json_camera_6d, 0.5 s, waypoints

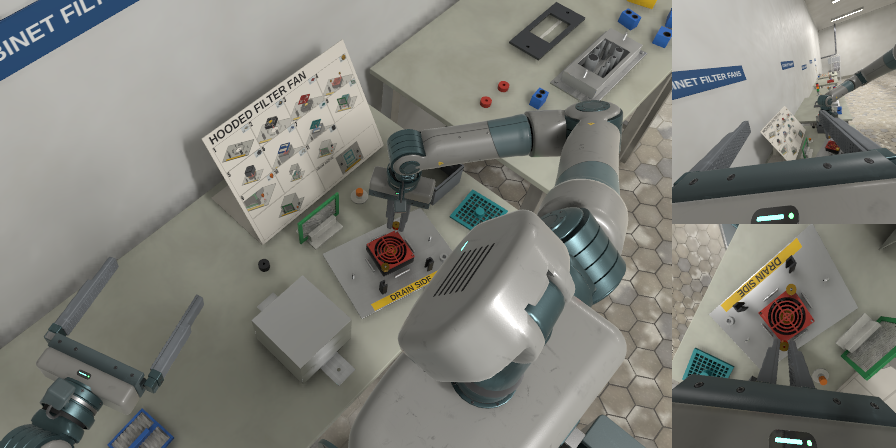R 137 -2 1411, 0 53 85, -96 -24 16, 16. L -260 89 882, 38 -75 54, 92 38 -13, 128. Camera 1273, -1 -53 -85
{"right": {"position": [0.137, -0.002, 1.411], "rotation": [-0.289, 0.815, -0.502, -0.957, -0.244, 0.155], "gripper": 0.016}, "left": {"position": [-0.260, 0.089, 0.882], "rotation": [0.107, -0.549, -0.829, 0.917, 0.376, -0.131], "gripper": 0.128}}

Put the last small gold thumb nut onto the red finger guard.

{"right": {"position": [0.139, 0.000, 1.416], "rotation": [-0.289, 0.815, -0.502, -0.957, -0.241, 0.159], "gripper": 0.000}, "left": {"position": [-0.260, 0.089, 0.882], "rotation": [0.107, -0.549, -0.829, 0.918, 0.375, -0.130], "gripper": 0.128}}
